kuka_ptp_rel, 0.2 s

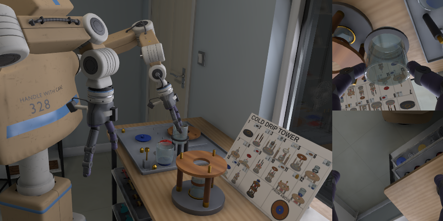R joints 125 22 -102 104 -84 31 80, 365 -183 319, 0 0 -100, 0 100 0, 126, tips 0 -74 146, 0 74 147. L joints 119 40 -120 116 -69 -10 86, 454 309 229, 41 9 -91, -22 97 0, 52, tips 0 34 145, 0 -35 146. Torso joints 572. Base. Camera 694 -810 687, -25 91 -33, 96 27 5

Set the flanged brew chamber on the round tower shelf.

R: PTP_REL {A1 -0.01, A2 0.02, A3 0.02, A4 0.06, A5 0.01, A6 -0.02, A7 0.05}
L: PTP_REL {A1 -1.43, A2 -5.21, A3 2.26, A4 -8.08, A5 2.27, A6 3.19, A7 -9.05}
L: GRIP(37.4)
